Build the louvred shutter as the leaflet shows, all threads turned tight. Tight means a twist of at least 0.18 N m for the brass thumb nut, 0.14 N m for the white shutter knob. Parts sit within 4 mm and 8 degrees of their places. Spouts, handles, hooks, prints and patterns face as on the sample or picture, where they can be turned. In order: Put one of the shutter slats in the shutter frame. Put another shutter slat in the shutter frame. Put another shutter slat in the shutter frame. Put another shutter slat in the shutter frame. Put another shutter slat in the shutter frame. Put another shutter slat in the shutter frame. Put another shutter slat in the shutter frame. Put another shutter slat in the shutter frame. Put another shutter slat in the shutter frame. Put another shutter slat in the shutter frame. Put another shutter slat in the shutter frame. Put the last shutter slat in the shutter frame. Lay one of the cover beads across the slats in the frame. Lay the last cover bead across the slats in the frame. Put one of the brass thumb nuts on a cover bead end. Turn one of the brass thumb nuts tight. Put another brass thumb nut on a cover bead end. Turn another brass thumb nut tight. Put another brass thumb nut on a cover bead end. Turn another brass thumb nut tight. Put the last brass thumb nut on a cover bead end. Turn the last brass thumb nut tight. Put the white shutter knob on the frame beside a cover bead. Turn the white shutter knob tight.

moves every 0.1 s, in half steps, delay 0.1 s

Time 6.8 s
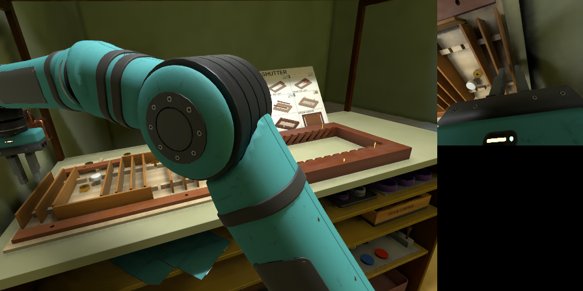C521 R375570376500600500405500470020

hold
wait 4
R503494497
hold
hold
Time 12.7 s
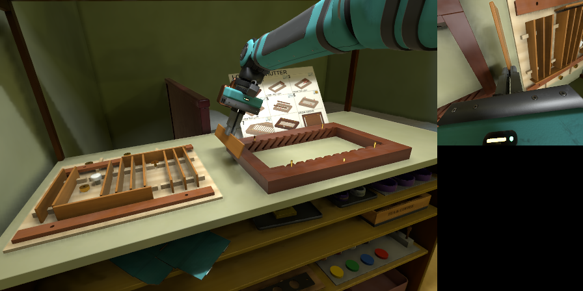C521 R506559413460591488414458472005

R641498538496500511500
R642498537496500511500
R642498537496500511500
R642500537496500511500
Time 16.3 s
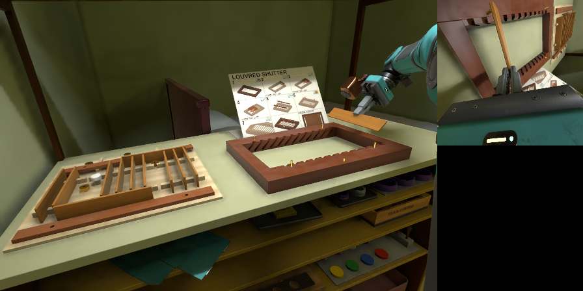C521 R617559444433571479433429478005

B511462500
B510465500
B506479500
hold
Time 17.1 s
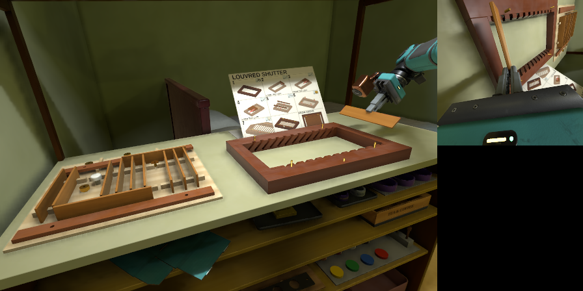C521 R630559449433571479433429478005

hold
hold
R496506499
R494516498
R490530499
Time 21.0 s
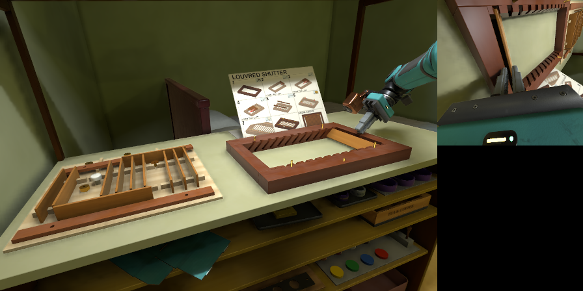C521 R622574446433571479432430478010

R466434489501500498510
R429438479502500492500
R400454472504500489500
R376474467505500483500
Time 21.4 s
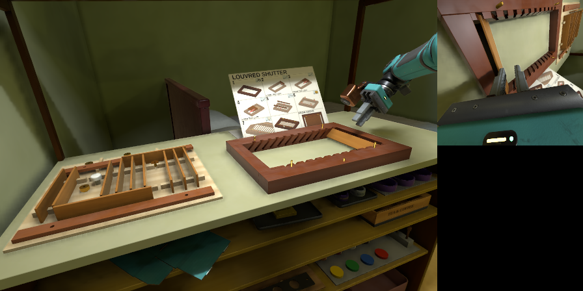C521 R616566445434572479431431478020

R364488465506500481500
R358494464507500479500
R358496463507500479500
R358498464507500479500
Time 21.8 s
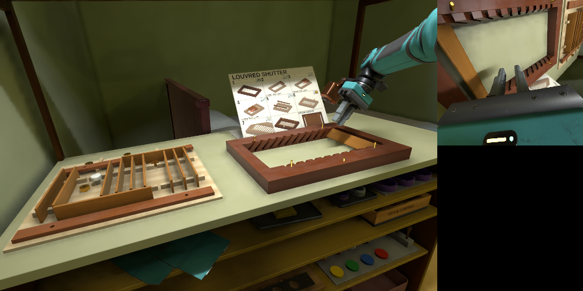C521 R595564440442580481424439476020

R358498466508500482500
R356498463508500482500
R356496465508500482500
R358496463509500480500
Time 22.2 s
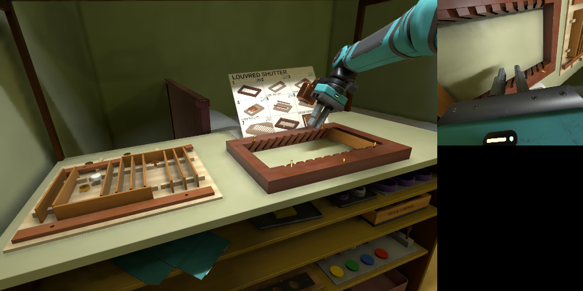C521 R573564434451586484418449474020

R358496465507500479500
R359496463507500479500
R359496463506500481500
R359498463508500482500
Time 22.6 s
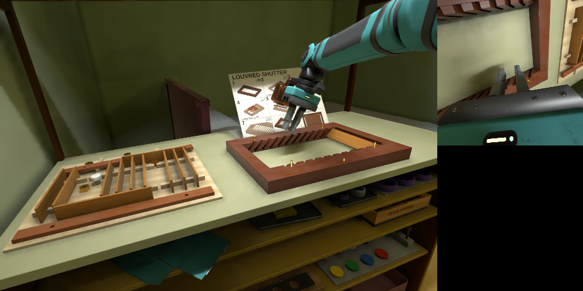C521 R550564429462592487413460472020

R358496463508500482500
R358496465509500480500
R358496465506500481500
R360496465506500481500
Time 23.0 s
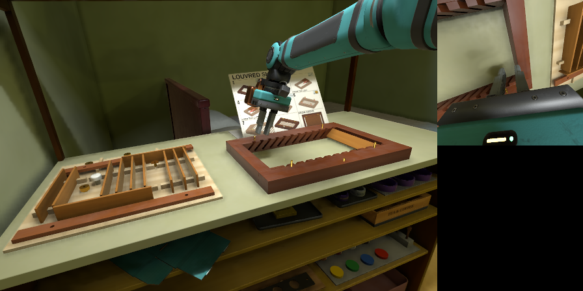C521 R527564423473596491409471471020

R360496465506500481500
R360496463508500482500
R360496463506500481500
R360496463506498481500
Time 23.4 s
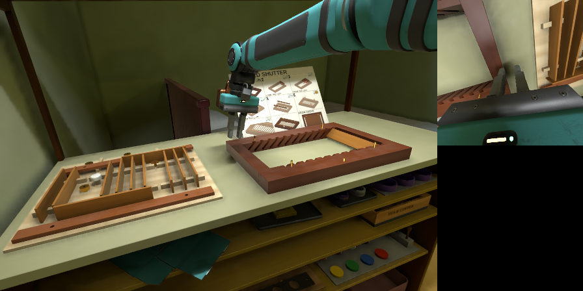C521 R505564418484599494406483470020

R362494464506498481500
R366498465506498481500
R378504468506500483500
R403518474504500487500
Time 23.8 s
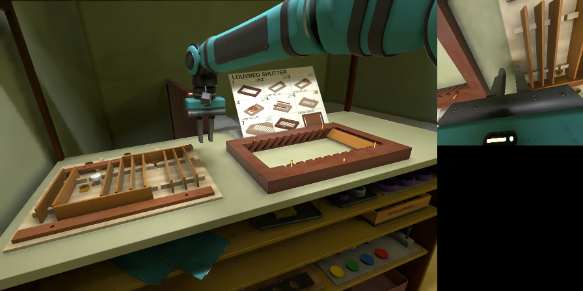C521 R483563413495600498405495468020

R430530481505500491500
R460534487
R484530492
R495518496
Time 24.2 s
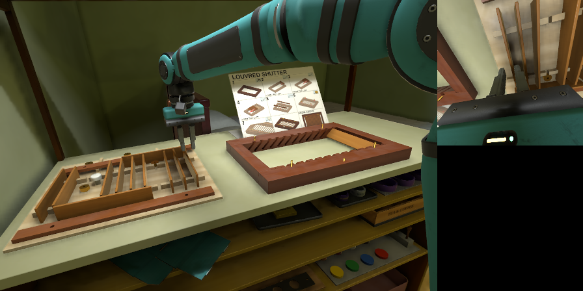C521 R471568410500600500405501468020

hold
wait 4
R504496499
R506496500
hold
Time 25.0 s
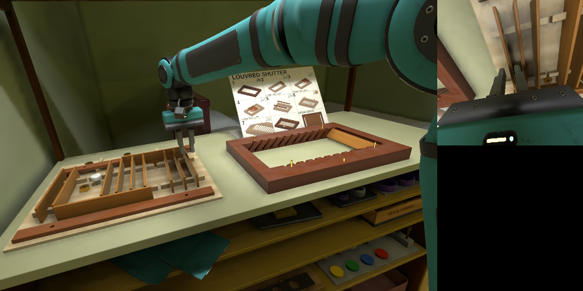C521 R471570410500600500405500468020

hold
hold
R503508497
R503518497
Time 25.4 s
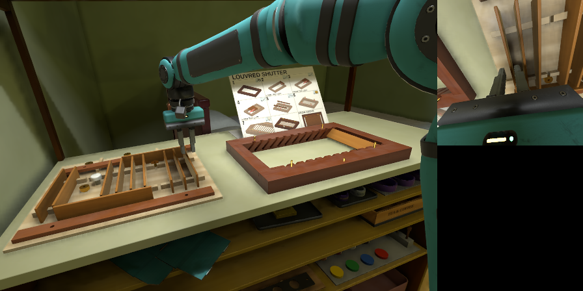C521 R471570410500600500405500468020

R503530497
R503534497
R503532497
R503526497
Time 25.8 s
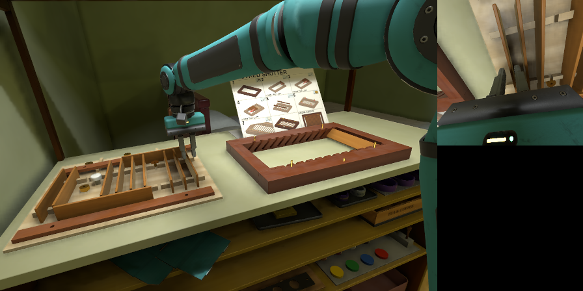C521 R472575410500600500405500468020

hold
hold
R501500498
R501498498500500500480
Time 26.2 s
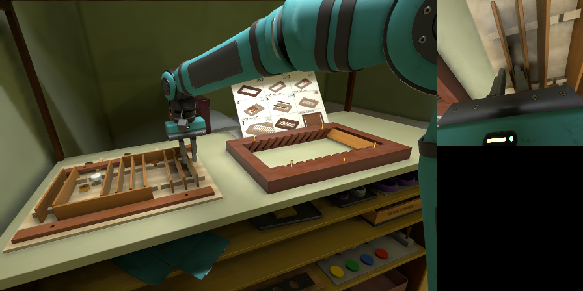C521 R472578410500600500405500468020

hold
hold
R503496499
hold
hold
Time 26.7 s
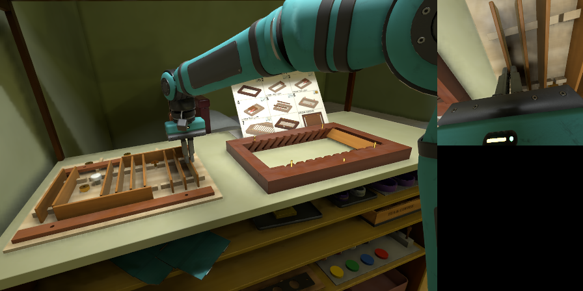C521 R472578410500600500405500468005

R503494499
R503484499
R503468499
R503440499
R503416499
R510408501499500502500
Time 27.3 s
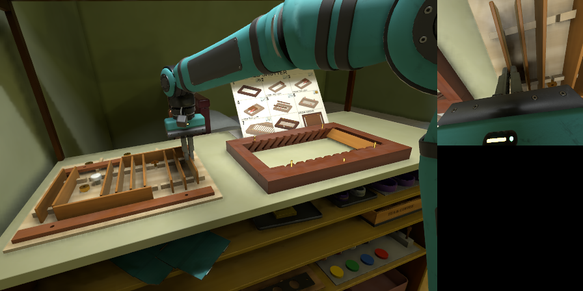C521 R472574410500600500405500468005

R524416504499500504500
R557438513497500508500
R589460519496500513500
R620478527494502517500
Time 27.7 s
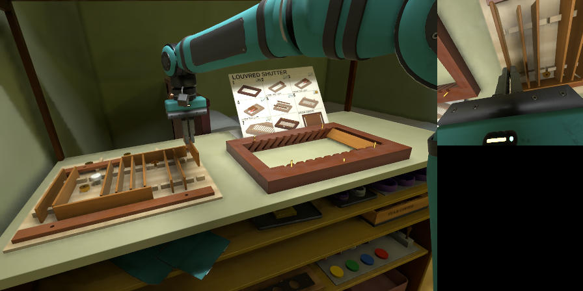C521 R475561410499600499405499468005

R633492530494502519500
R641500532494502519500
R643502532494500519500
R643502532494500519500
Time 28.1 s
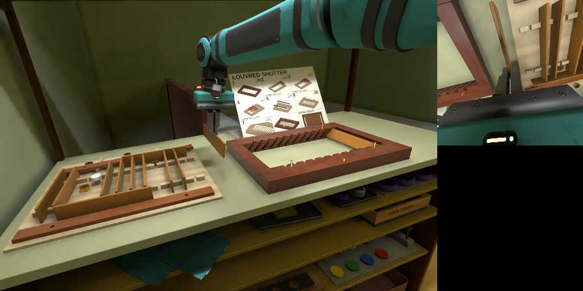C521 R494559415489599496406488469005

R643502532494500519500
R643502532494500519500
R643502532494500519500
R643502534494500519500
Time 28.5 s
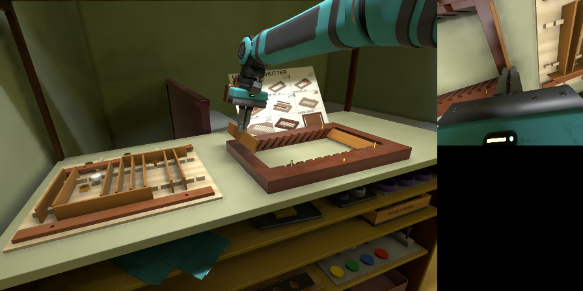C521 R516560421478597492408476470005

R643502534494500517500
R643502534494500517500
R643502532494500519500
R643502532494500519500
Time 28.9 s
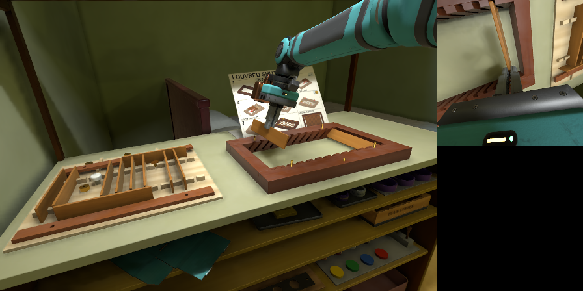C521 R539561426468594489411466471005

R643502532494500519500
R643502534494500519500
R641502533494502519500
R641502533494502519500
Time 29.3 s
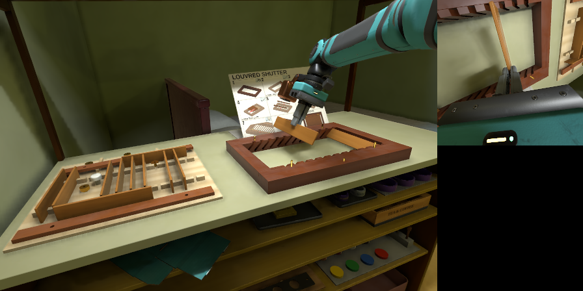C521 R562561432457589486415455472005

R641502533494500519500
R641500532494500519500
R643502533494500519500
R641500532494500519500
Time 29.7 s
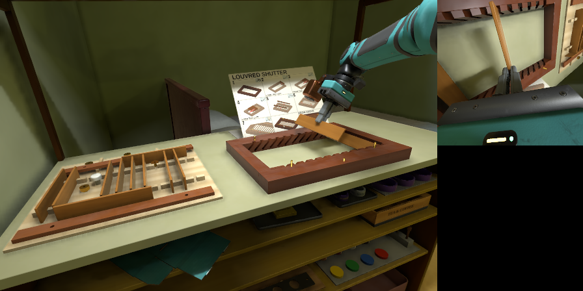C521 R584562437448584483420445475005

R641500532494500519500
R633500532494500519500
R621502528495500517500
R600506523495500515500
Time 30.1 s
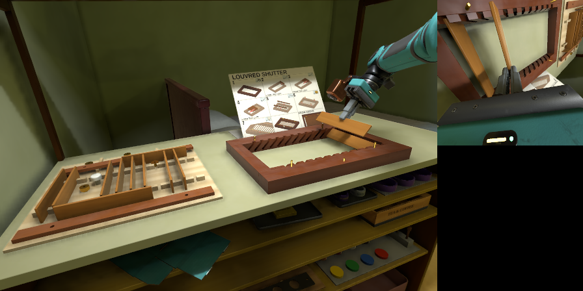C521 R607562443439577481427436477005

R575514515496500511500
R540526506496500507500
R511536499
R491534495
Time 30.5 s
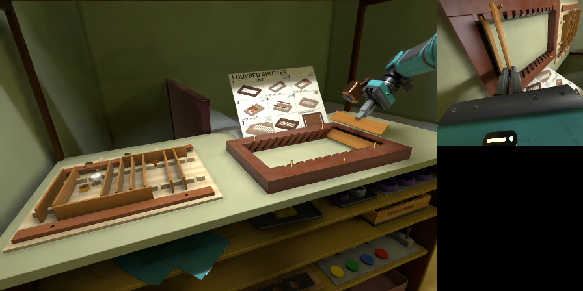C521 R621564446433571479432430479005

R485528493
R489516495
hold
hold
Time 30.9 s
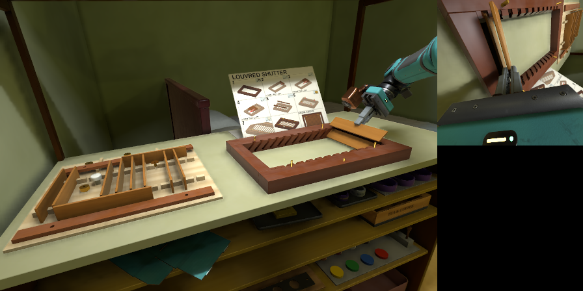C521 R620570446433571478432430479005

hold
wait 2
R495498496
hold
hold
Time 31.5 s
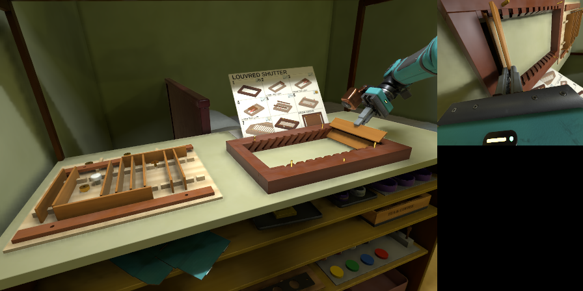C521 R619570446433571478432430479005

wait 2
R493500496
R489502495502500501500
R483506493
R481510492
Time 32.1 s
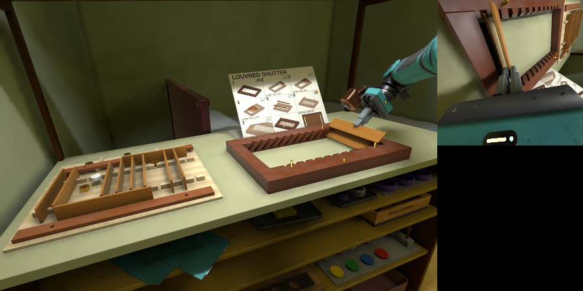C521 R619570445433571478432430479005

R480514492
R478518491
R476522490
R473524492
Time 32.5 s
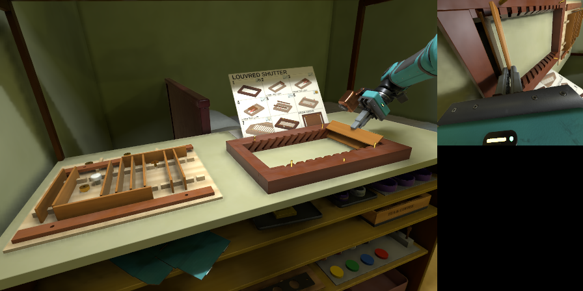C521 R616573444433571479432430479005

R471526491
R470526488
R474524490
R478518491
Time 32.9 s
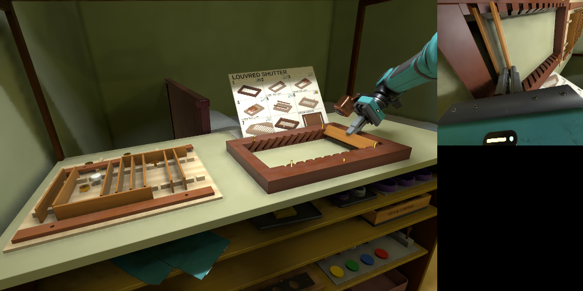C521 R612577443433571479432430479005

R485510493
hold
hold
hold
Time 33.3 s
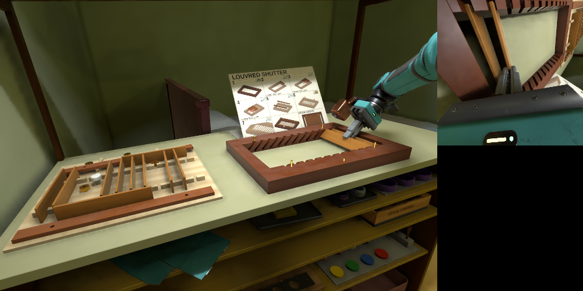C521 R609580442433571479432430479005

R498498499500500500510
R498498499500500500505
hold
hold
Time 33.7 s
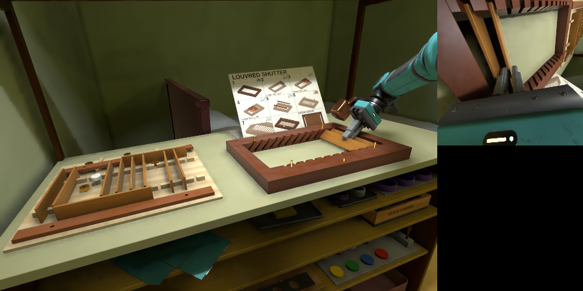C521 R609580442433571479432430479010

R501496498
R506488500
R514476502
R518460504
R514442502
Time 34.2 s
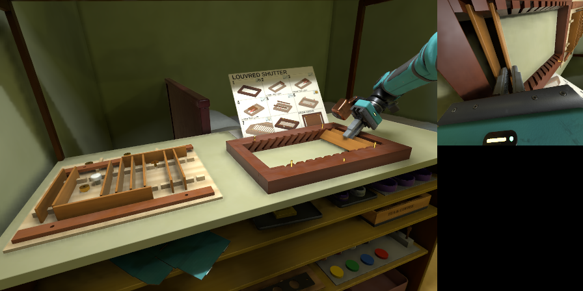C521 R610579442433571479432430479010

R493426496
R464418489501500496510
R427432479502500492500
R398454472504500487500
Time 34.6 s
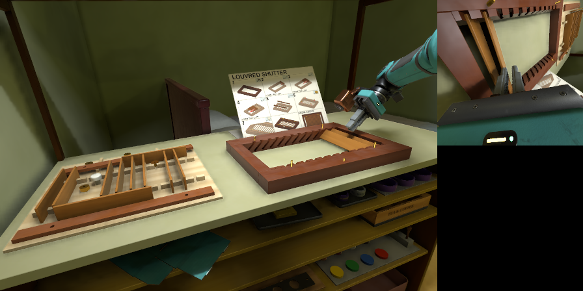C521 R610569443433571479432430479010

R376478469505500485500
R366490466506500481500
R362496465506500481500
R360498465507500479500
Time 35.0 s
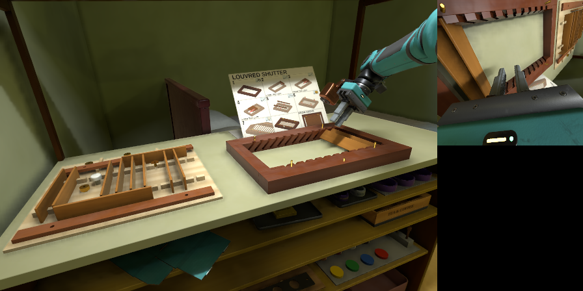C521 R593564438439577480427436477020

R360498465507500479500
R360496465508500480500
R360496465508500480500
R361496463508500482500
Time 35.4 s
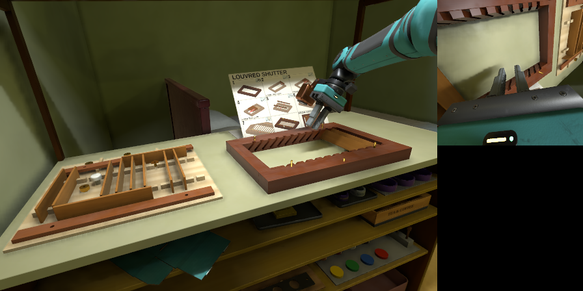C521 R571564433448584483420446475020

R360496464508500482500
R360498464506500481500
R360496464507500479500
R360496464507500479500
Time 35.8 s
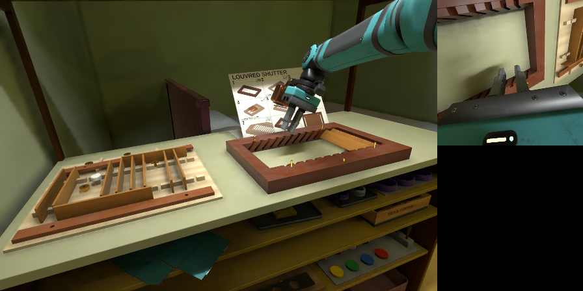C521 R549564428458590486415456473020

R362496465508500482500
R362496465508500482500
R362498465508500482500
R362496464506498481500
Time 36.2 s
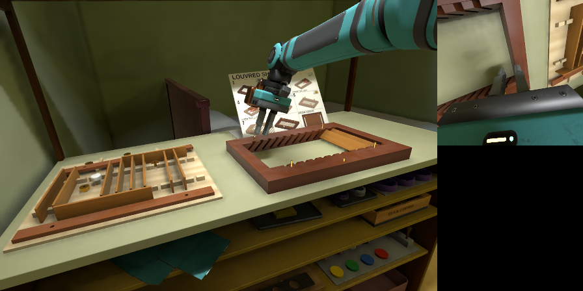C521 R526564422469594490410467471020

R362496464506500481500
R362494464506500481500
R362494466506500481500
R362494464506500481500
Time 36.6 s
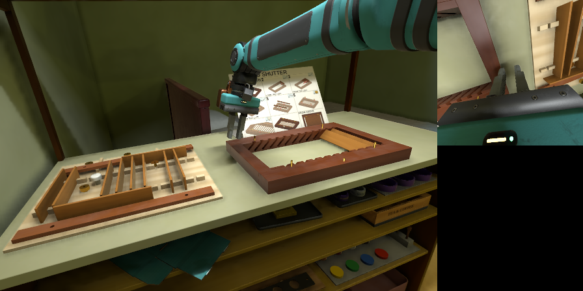C521 R504564417480598493407479470020

R362496464506498481500
R364496464508500482500
R370500466507500483500
R382504468506500483500
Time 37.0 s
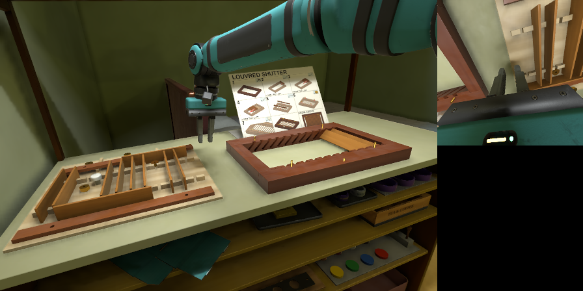C521 R482563412491600496405490469020

R408518474504500487500
R435530481503500490500
R463534490
R483528494
